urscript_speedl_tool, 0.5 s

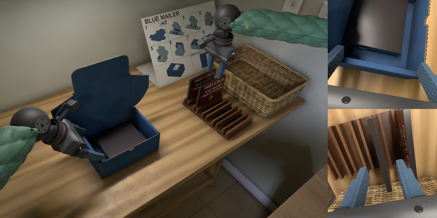R 230 574 850, 0 100 0, -63 0 78, 42. L -180 651 540, 52 76 39, 61 0 -80, 110. Base. Camera 751, 5 67 74, 100 -7 0

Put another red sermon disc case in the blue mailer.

speedl(in_tool([0.002, -0.002, 0.075, 0.00, 0.00, -0.02]), a=5) # right
rq_move(251) # right
speedl(in_tool([0.000, 0.000, 0.000, 0.00, 0.00, 0.00]), a=5) # left
rq_move(0) # left
set_base([0.000, 0.000, 0.000])
